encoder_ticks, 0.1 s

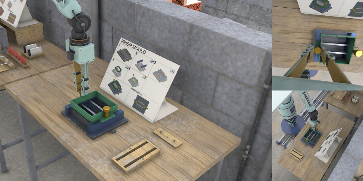R joints 19 34 113 0 33 168, 685 -230 119, 0 0 -100, -14 -99 0, 35. Torso joints 138. Base. Camera -119 -1275 912, 64 56 -52, 68 -73 5
2268,2438,3334,2048,2423,3964,35,138,0,0,2048

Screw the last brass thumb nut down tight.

2268,2438,3334,2048,2422,3962,41,138,0,0,2048
